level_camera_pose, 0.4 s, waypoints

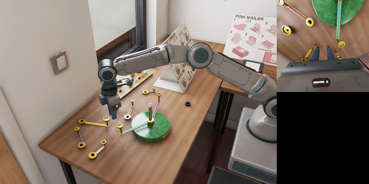R -135 656 754, 0 100 0, 46 0 -89, 23. Base. Camera 758, -2 58 81, 100 3 0
R466664439500600500546500411023 B500500500

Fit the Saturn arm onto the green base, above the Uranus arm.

R466664438500600500546500411023 B537500506
